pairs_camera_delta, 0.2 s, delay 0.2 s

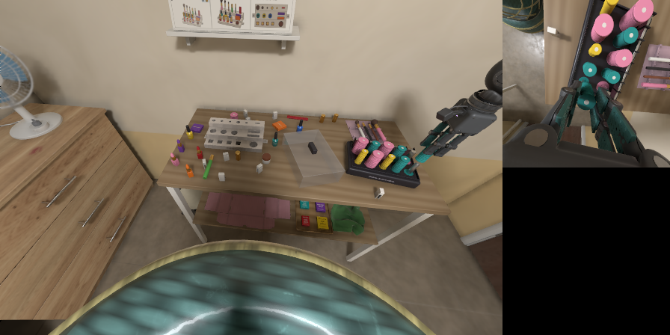R 589 -68 586, 1 60 80, 28 -77 57, 27. Camera 581, 0 -64 -77

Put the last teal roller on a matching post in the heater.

position x=+4 y=+4 z=+2 rotation rx=-0.3 ry=+0.2 rz=-0.1 grip=-9
